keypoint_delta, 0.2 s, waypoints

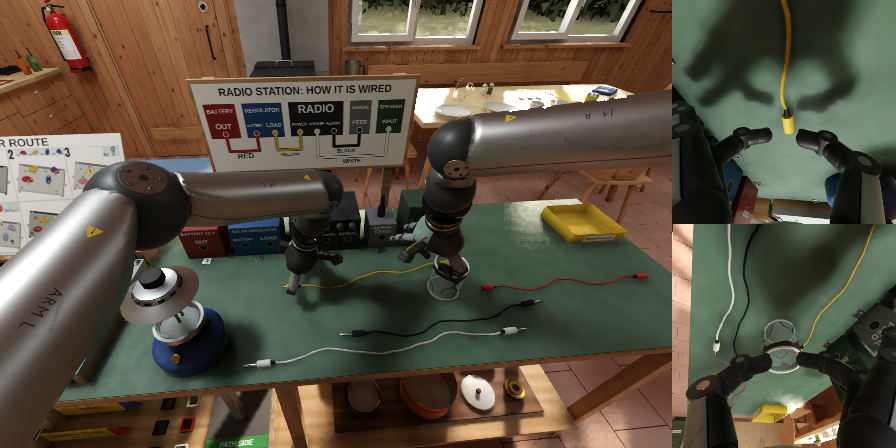R 213 464 424, 17 96 21, -61 -7 79, 24, tips 0 -22 129, 23 102 129, 0 20 130, -23 103 129. L -107 584 476, -25 96 9, -12 6 -99, 24, tips 0 22 129, 23 -99 132, 0 -20 131, -23 -101 130. Base. Camera 614, 0 64 77, 100 0 0

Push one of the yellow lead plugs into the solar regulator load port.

R500500500t500500500i500500500m500500500 L499500499499500496501499505t500500500i500496496m500500499r500498497
